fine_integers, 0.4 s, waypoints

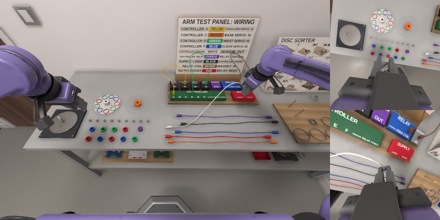R 590 -382 149, 26 -8 -96, 54 -81 21, 11. L 421 290 245, 37 0 -93, 0 -100 0, 21. Head 0 52. Camera 125 0 595, 62 0 -78, 0 -100 0
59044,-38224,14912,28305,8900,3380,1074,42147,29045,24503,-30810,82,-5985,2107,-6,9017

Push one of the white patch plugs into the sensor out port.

71113,-32976,10022,30413,4490,8676,0,42163,29060,24487,-30814,83,-5979,2107,-13,9017
